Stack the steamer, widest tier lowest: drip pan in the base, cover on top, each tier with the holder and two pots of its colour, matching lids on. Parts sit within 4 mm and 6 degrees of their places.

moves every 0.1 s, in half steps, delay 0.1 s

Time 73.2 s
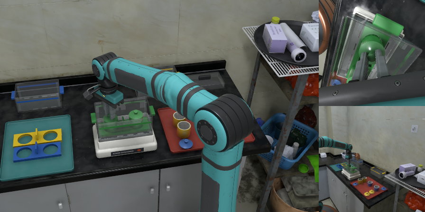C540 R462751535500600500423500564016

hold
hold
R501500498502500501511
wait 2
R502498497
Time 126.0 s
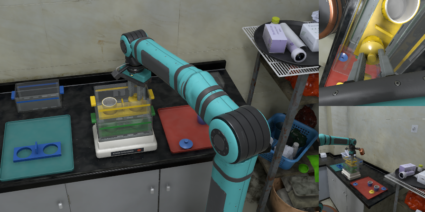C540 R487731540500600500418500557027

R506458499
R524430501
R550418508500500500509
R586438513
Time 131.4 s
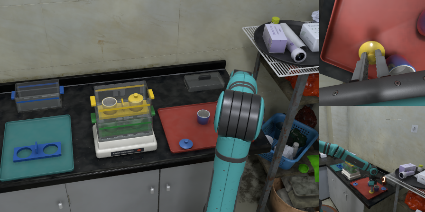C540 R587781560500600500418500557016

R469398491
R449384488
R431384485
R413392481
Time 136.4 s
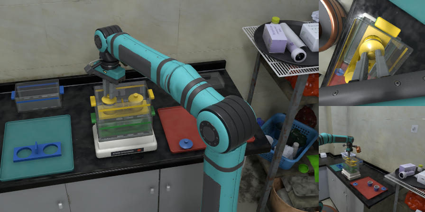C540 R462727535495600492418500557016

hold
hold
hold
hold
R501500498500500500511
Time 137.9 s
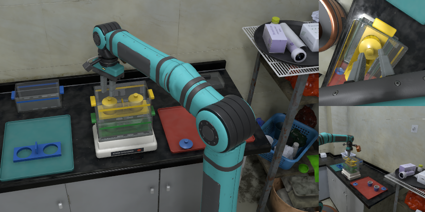C540 R460722536495600493419500559027

R400474552498524499540
R388504560502528497540
R387522562508528493529
R388532560510528490500
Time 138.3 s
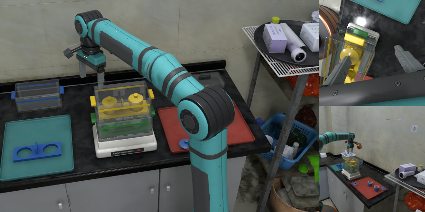C540 R443718545495600494428501570100

R388536560510528493500
R388538560506528495500
R388538560504528498500
R386540559503528500500
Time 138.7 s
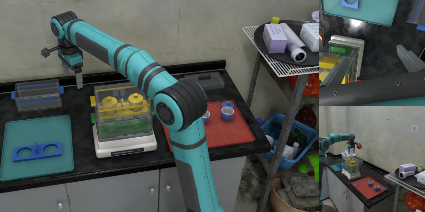C540 R423725556500600499441501581100

R386540559502528501500
R388538557502528501500
R388538557499528502500
R388538557499528502500
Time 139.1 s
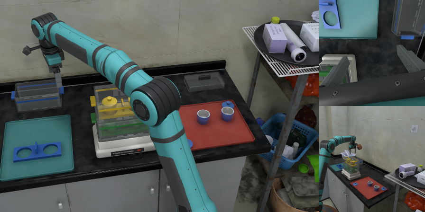C540 R403732567500600500456500590100

R388540557500528500500
R396542554502526501500
R406546546502524501500
R434544533
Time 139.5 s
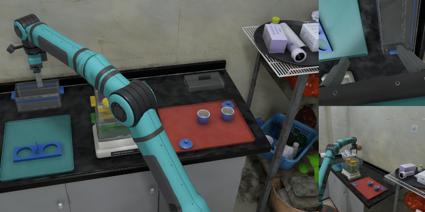C540 R384740577500600500472500596100

R463540519500510500500
R487524507
R497510500
hold
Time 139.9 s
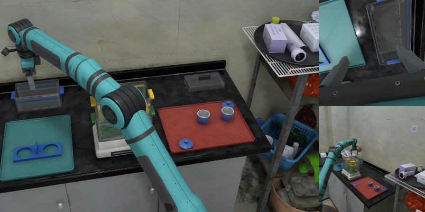C540 R377746580501600500478500597100

hold
hold
R500512503502500501460
R501532506502500501460
R501560508500500500460
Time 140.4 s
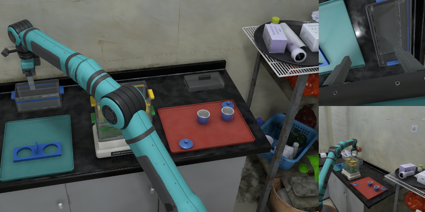C540 R377748581500600500478500597081

R501580508500498500462
R502588504
R502584501
R501572498
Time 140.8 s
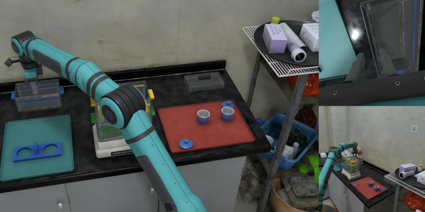C540 R377762582500600500477500597032

R501562498
R502552497
R502540497
R502528497
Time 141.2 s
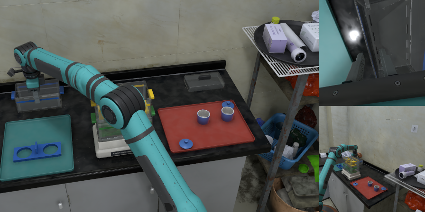C540 R377773582500600500477500597032

R501518498
hold
R501502498
hold
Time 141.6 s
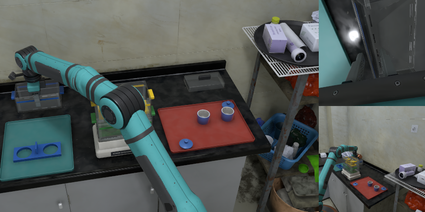C540 R377777582500600500477500597032

R501496498500500500468
hold
hold
hold
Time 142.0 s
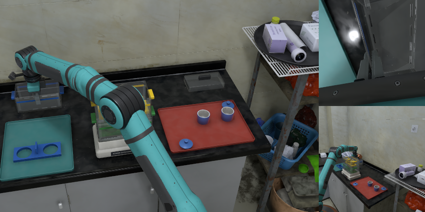C540 R377777582500600500477500597003

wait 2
R501478498
R502456497
R506422495
R510394493
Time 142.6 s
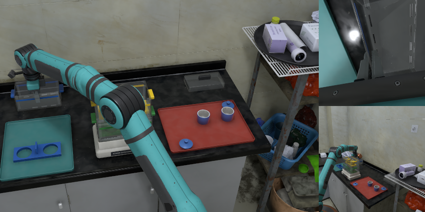C540 R377773582500600500477500597003

R517374488
R525368484
R537370478
R548372471
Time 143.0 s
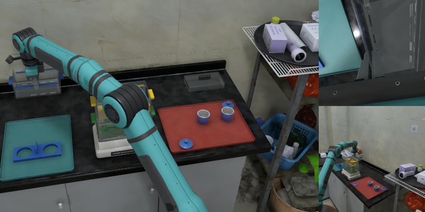C540 R380753580500600500477500597003

R560378465
R569386460
R579398453
R586406447
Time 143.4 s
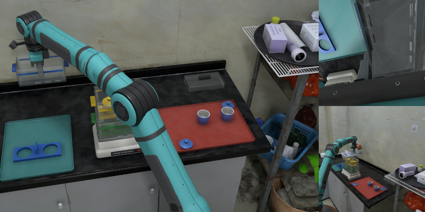C540 R390733575500600500477500597003

R595416442
R601424441
R608434439
R609444437
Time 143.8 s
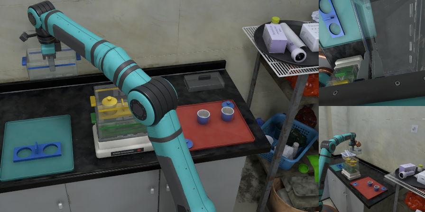C540 R407719565500600500477500597003

R611452434
R612458433
R615464432
R617466433
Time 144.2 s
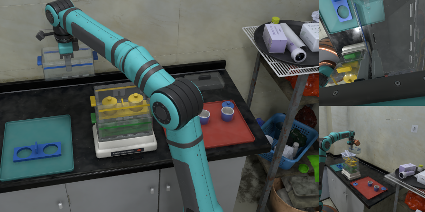C540 R426711554500600500477500597003

R617468433
R616468431
R616468431
R616468431
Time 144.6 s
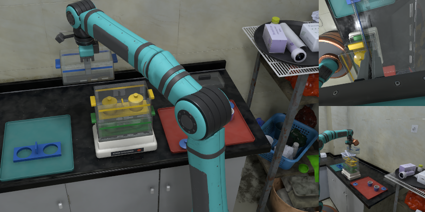C540 R446706543500600500477500597003

R616472431
R615478432
R609496437
R597516443
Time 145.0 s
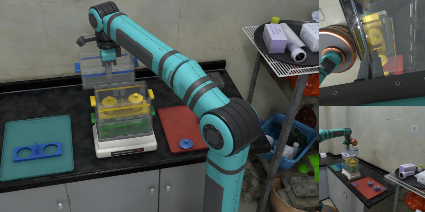C540 R466703531500600500477500597003

R569532460
R540536475
R516526489
R505512496
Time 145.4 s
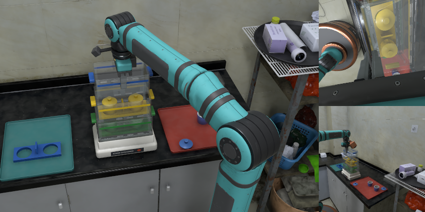C540 R477708525500600500477500597003

hold
hold
hold
R501508498
R501518498
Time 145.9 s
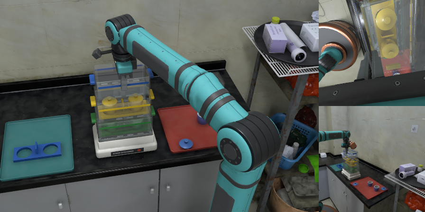C540 R477709525500600500477500597003

R502524497
R502524497502500501500
R502518497
R501512498
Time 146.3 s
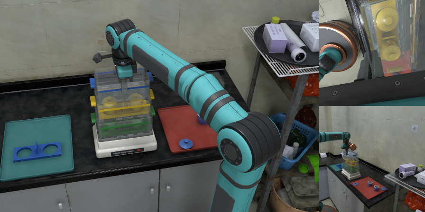C540 R478714525500600500477500597003

R501506498
hold
hold
hold
R501498498500500500515
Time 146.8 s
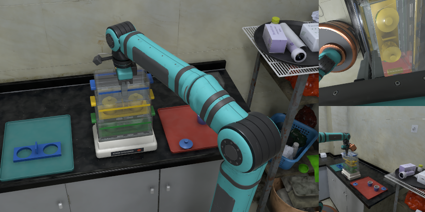C540 R478716525500600500477500597003

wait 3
R502498497
hold
hold
R501478498
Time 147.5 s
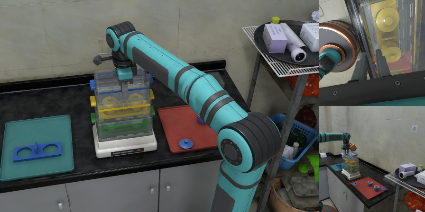C540 R478716525500600500477500597018

R501456498
R500422497
R495398496500498500514
R468394493500490500500
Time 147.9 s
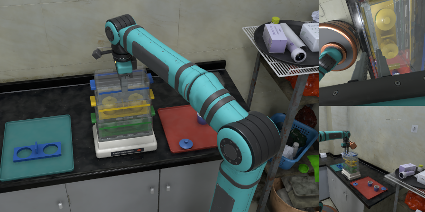C540 R477707525500600500477500597020

R436410491500480500500
R403452488500470500500
R384492487499464502500
R375526485499460502500
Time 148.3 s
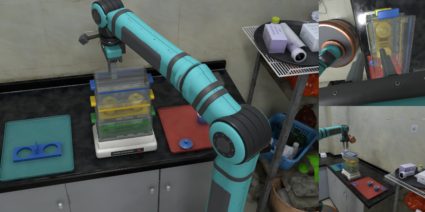C540 R466694524500600500465500594032

R378546485499460502500
R381558484500458500500
R385566485500458500500
R387572486500458503500
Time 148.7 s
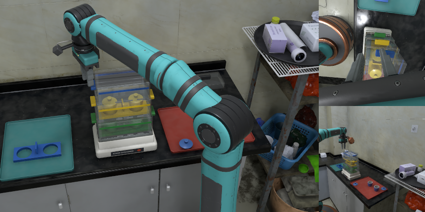C540 R445702522501600500443500582032

R391576487500458503500
R394580487500456503500
R397580486500454500500
R403582488500454500500
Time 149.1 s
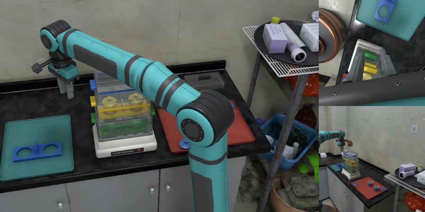C540 R426716520500600500424500565032

R409582488499454502500
R416582488500454503500
R423580489500454503500
R429580491502454501500
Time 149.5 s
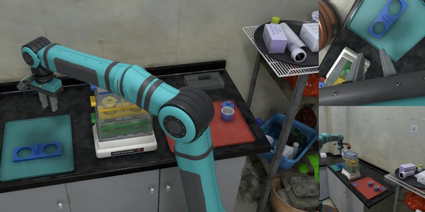C540 R410730518500600500409501541032

R436580491500456500500
R445580493499456502500
R452582493499454502500
R459580494500454503500
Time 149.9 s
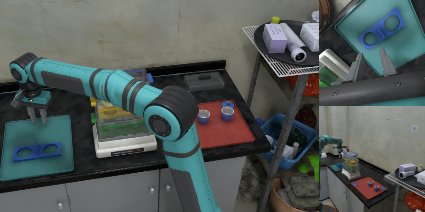C540 R398745517501600500401501515032

R466582494502456501500
R476582495502458501500
R485582496500462500500
R492570497500472500500
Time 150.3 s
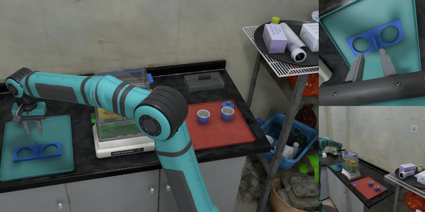C540 R393760516500600500401500488032

R497552498
R500530497500494503500
hold
hold
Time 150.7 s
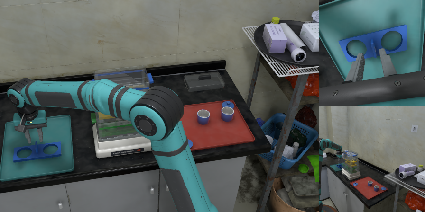C540 R392769516500600500402500478032

hold
R497510500
R495524504500498500500
R495540504
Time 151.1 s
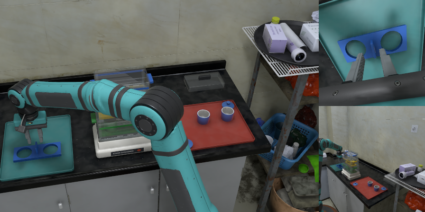C540 R391770517499600500402499478032

R498544503
R500542500
R501534498
R502526497
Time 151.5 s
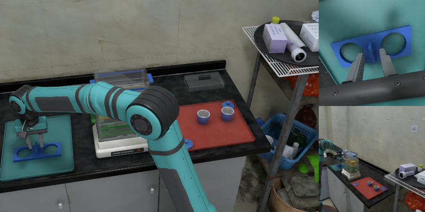C540 R391778517500600500403500477032

R501516498
R501508498
hold
hold
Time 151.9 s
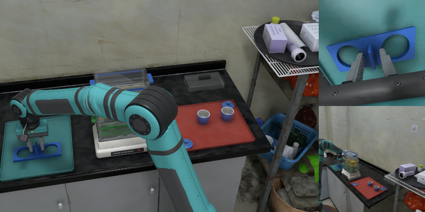C540 R391781517500600500403499477032

R501496498500500500468
hold
hold
hold
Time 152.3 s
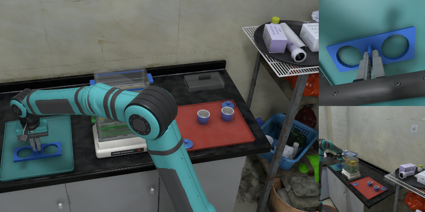C540 R391781517500600500403500477005

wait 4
R501476498
R502450497
R502416497
R504390498
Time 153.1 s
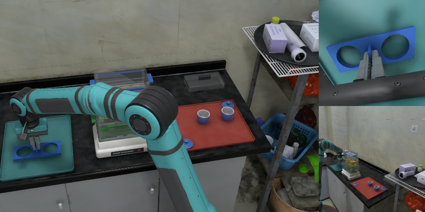C540 R391778517500600500403500477005

R507370500
R512360501
R516358502
R519358502
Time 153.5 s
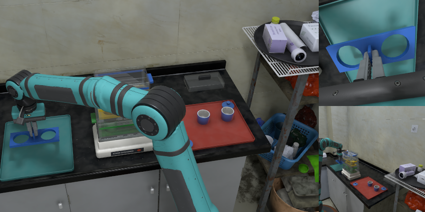C540 R392758517499600500403499477005

R525360504
R531362506
R540362508
R548364509
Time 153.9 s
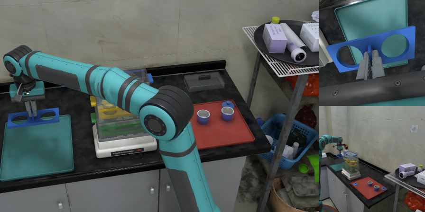C540 R395734518499600500403499477005

R559370512
R567376514
R581386519
R594398522
